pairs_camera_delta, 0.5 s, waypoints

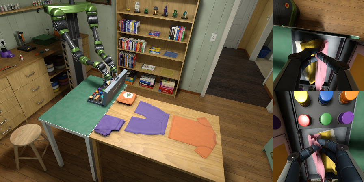R -314 -58 1793, -6 81 58, -95 -22 21, 0, tips 0 -5 142, 12 6 144, -12 6 145. L -271 -152 1928, -6 81 58, 95 22 -21, 0, tips 0 4 142, 12 -8 145, -12 -7 144. Base. Camera 1895, 6 -81 -58

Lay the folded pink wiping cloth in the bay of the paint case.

R: position x=-15 y=+9 z=+12 rotation rx=+0.3 ry=+0.3 rz=+0.3 thumb thumb_x=+0 thumb_y=+17 thumb_z=-10 index index_x=+0 index_y=-14 index_z=-7 middle middle_x=+0 middle_y=-15 middle_z=-8 | L: position x=-17 y=+10 z=+13 rotation rx=-0.1 ry=+0.5 rz=+0.3 thumb thumb_x=+0 thumb_y=-17 thumb_z=-10 index index_x=+0 index_y=+16 index_z=-7 middle middle_x=+0 middle_y=+14 middle_z=-7 | base forward=+0 left=-1 turn_left=+0.0
